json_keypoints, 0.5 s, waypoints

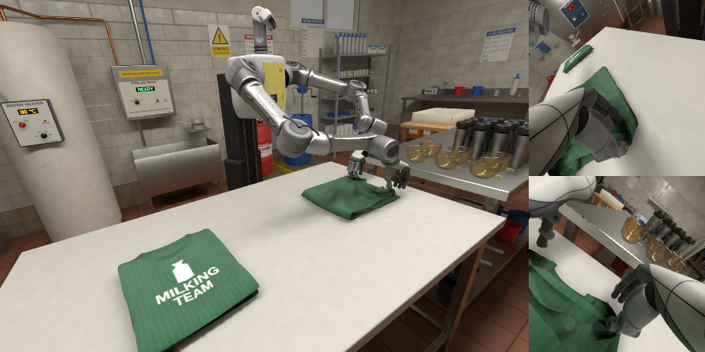R 695 -59 860, 3 6 -100, 49 87 7, 34, tips 14 26 134, 25 76 135, 6 77 135, -11 77 131. L 530 35 861, 3 6 -100, 48 87 7, 35, tips 14 -25 134, 25 -76 135, 7 -76 136, -11 -77 131. Base. Camera 696 -1103 1308, -48 79 -37, 87 50 -7
{"right": {"points": [690.6, -65.8, 979.9, 681.4, -82.6, 858.4, 708.1, -35.3, 862.0], "thumb": [14.5, 25.8, 134.3], "index": [24.7, 76.3, 135.2], "middle": [6.4, 76.6, 135.0], "ring": [-11.1, 76.9, 131.3]}, "left": {"points": [526.0, 27.6, 980.5, 543.2, 58.4, 862.6, 516.7, 10.8, 859.0], "thumb": [14.4, -25.4, 134.1], "index": [24.7, -75.9, 135.4], "middle": [6.7, -76.2, 135.5], "ring": [-11.0, -76.7, 131.5]}, "base": [0.0, 0.0, 0.000]}

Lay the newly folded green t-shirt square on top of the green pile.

{"right": {"points": [694.5, -58.1, 1041.4, 685.4, -75.0, 919.9, 712.1, -27.6, 923.5], "thumb": [14.4, 26.2, 134.3], "index": [24.7, 75.7, 135.2], "middle": [6.4, 75.9, 135.0], "ring": [-11.0, 76.3, 131.2]}, "left": {"points": [528.9, 36.9, 1042.1, 543.7, 68.7, 924.2, 521.1, 19.2, 920.6], "thumb": [14.2, -25.1, 134.1], "index": [24.7, -76.0, 135.4], "middle": [6.6, -76.3, 135.5], "ring": [-11.0, -76.8, 131.4]}, "base": [0.2, 0.1, 0.000]}
